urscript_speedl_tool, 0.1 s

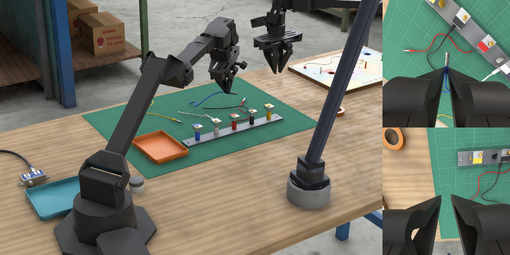R 246 697 1740, 0 100 0, -86 0 -51, 15. L 95 725 1656, 5 98 17, -37 18 -91, 4. Camera 818, 0 45 89, 100 1 0

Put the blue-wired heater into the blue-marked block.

speedl(in_tool([0.000, 0.000, 0.000, 0.00, 0.00, 0.00]), a=5) # right
rq_move(195) # right
speedl(in_tool([-0.080, 0.115, -0.135, -0.17, 0.02, 0.82]), a=5) # left
rq_move(255) # left
